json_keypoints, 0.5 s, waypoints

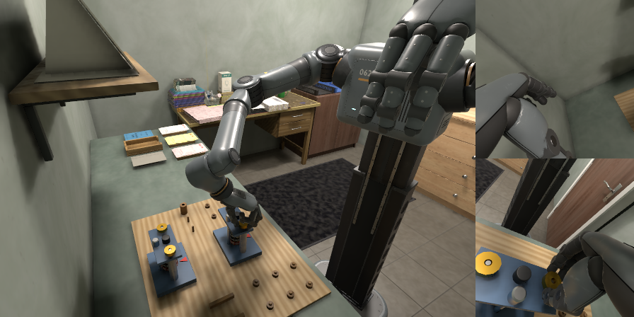R 529 -142 146, 0 -1 -100, -84 54 0, 21, tips 17 30 123, 25 68 125, 6 67 125, -13 41 61. L 578 180 587, 0 0 -100, -100 -1 0, 96, tips 17 13 122, 29 -106 123, 6 -107 125, -18 -107 121. Base. Camera 918 282 674, -57 -66 -48, -76 65 1
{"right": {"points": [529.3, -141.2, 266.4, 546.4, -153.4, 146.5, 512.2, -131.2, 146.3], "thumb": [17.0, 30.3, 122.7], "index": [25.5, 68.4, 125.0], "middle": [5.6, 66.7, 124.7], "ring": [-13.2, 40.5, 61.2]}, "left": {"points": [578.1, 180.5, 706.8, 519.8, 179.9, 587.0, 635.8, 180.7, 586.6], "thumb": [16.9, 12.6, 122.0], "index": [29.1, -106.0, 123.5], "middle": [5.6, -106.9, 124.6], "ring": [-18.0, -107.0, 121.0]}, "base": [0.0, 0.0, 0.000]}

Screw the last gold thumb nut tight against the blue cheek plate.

{"right": {"points": [535.1, -152.0, 267.4, 533.8, -164.5, 147.4, 536.0, -138.6, 147.5], "thumb": [17.6, 39.5, 120.7], "index": [24.5, 57.2, 122.1], "middle": [5.6, 58.1, 121.5], "ring": [-13.3, 41.5, 57.3]}, "left": {"points": [580.4, 179.9, 706.0, 521.9, 179.5, 586.3, 637.9, 180.2, 585.8]}, "base": [0.1, 0.0, 0.001]}
